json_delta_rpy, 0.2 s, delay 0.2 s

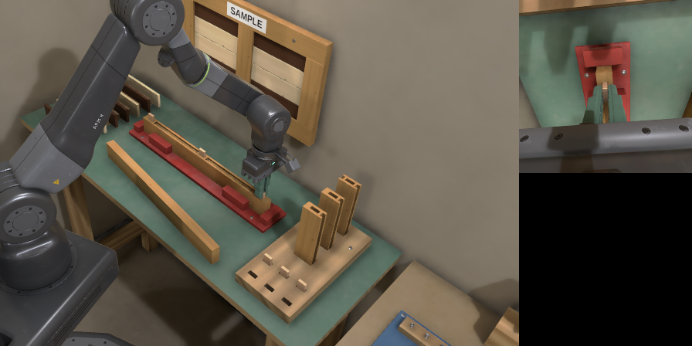R 475 -337 79, 0 0 -100, -95 32 0, 7. Base. Camera -413 -644 973, 70 25 -66, 40 -91 8

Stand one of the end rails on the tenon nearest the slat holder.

{"arm": {"position": {"x": -0.3, "y": -0.1, "z": -0.3}, "grip": 0.27}}
